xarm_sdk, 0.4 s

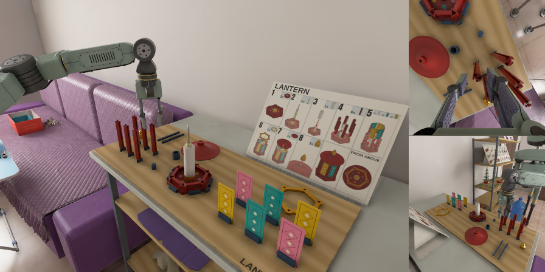R 776 -204 149, 0 0 -100, -65 76 0, 40. Base. Camera 116 -719 480, 82 38 -43, 42 -91 0
arm.set_servo_cartesian([776.3, -204.2, 148.7, 179.8, -0.2, -139.7])
arm.set_gripper_position(280)
base.move(0.0, 0.0, 0.0)

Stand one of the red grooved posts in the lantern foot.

arm.set_servo_cartesian([775.5, -205.2, 117.1, 180.2, 0.0, -139.1])
arm.set_gripper_position(68)
